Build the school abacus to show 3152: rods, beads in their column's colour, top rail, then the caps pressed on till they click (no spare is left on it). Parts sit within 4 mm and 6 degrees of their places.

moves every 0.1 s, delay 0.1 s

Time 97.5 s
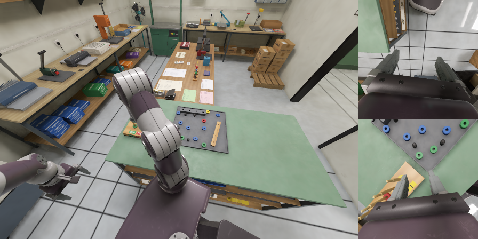C550 R470663365538588529561499421053e466549320 L385650281500600501468501405094e419549239 E435550

R544527502501520497500
R544527502502519496500
R544527502502519496500
R543528501503519496500
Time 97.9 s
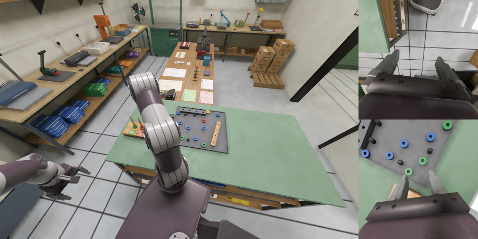C550 R488674367549586517537498407053e469558332 L385650281500600501468501405094e419549239 E435550

R542531501503518495500
R534530501503514495500
R521527500502509497500
R509518500502504499500
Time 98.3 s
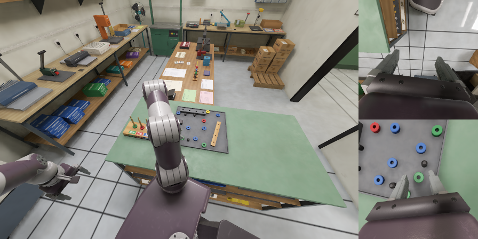C550 R503687368557582508515499401053e475571343 L385650281500600501468501405094e418549238 E435550

R504508499
R501501499
hold
hold
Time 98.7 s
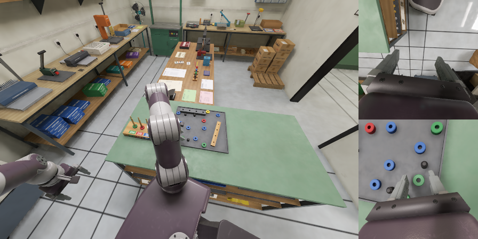C550 R504691368557582507512500401053e476576346 L385650281500600501468501405094e419549239 E435550

R501506500500500500495
R502513501499500500500
R501515501
R500513500500500501500
